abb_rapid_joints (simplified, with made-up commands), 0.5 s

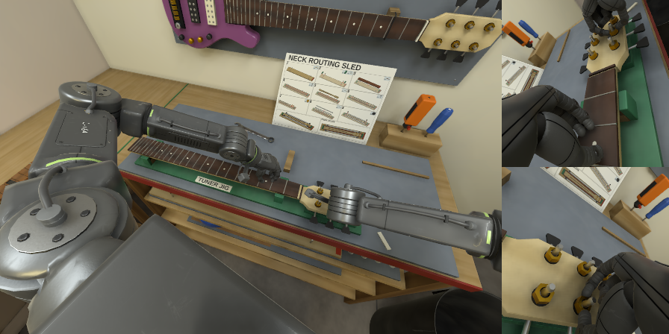R joints 83 18 -116 107 38 -77 114, 478 -19 63, -1 1 -100, 99 -15 -1, 7, tips 8 25 91, 16 51 93, 6 38 53, -8 36 47, -18 35 43. L joints 78 66 -107 119 56 -33 24, 448 197 82, 0 0 -100, -73 68 0, 20, tips 13 -23 104, 18 -55 105, 3 -56 105, -11 -56 102, -23 -58 92. Torso joints 853. Base. Head 33 52. Camera 114 42 616, 51 34 -79, 55 -84 0
T_ROB_R: MoveAbsJ [83.5,18.3,-115.6,106.6,38.1,-77.0,113.9], v10, fine, tool0;
T_ROB_R: g_MoveTo 6.9;
T_ROB_R: Set_thumb [8.4,25.1,91.5];
T_ROB_R: Set_index [15.9,50.8,93.2];
T_ROB_R: Set_middle [5.5,38.2,52.6];
T_ROB_R: Set_ring [-8.2,35.7,47.2];
T_ROB_R: Set_little [-18.4,35.4,42.6];
T_ROB_L: MoveAbsJ [78.3,66.2,-107.1,118.6,56.1,-33.0,24.0], v10, fine, tool0;
T_ROB_L: g_MoveTo 19.9;
T_ROB_L: Set_thumb [13.0,-23.0,104.4];
T_ROB_L: Set_index [17.8,-55.1,105.2];
T_ROB_L: Set_middle [3.3,-55.9,104.9];
T_ROB_L: Set_ring [-10.6,-56.1,102.3];
T_ROB_L: Set_little [-23.1,-58.1,91.6];
Set_torso [853.2];
Set_base [0.0,0.0,0.0];
Set_head [33.4,52.1];

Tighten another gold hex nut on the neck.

T_ROB_R: MoveAbsJ [89.9,17.7,-117.2,109.3,43.5,-76.6,115.5], v60, fine, tool0;
T_ROB_R: g_MoveTo 15.1;
T_ROB_R: Set_thumb [12.1,20.0,91.4];
T_ROB_R: Set_index [14.8,57.5,92.2];
T_ROB_R: Set_middle [5.5,36.2,58.6];
T_ROB_R: Set_ring [-8.2,33.7,52.2];
T_ROB_R: Set_little [-18.4,34.4,45.6];
T_ROB_L: MoveAbsJ [77.2,66.0,-107.4,117.8,54.8,-31.9,24.5], v10, fine, tool0;
T_ROB_L: g_MoveTo 22.4;
T_ROB_L: Set_thumb [13.9,-21.5,104.5];
T_ROB_L: Set_index [18.3,-56.6,105.9];
T_ROB_L: Set_middle [4.0,-55.4,104.5];
T_ROB_L: Set_ring [-10.7,-56.0,102.3];
T_ROB_L: Set_little [-23.0,-58.0,91.6];
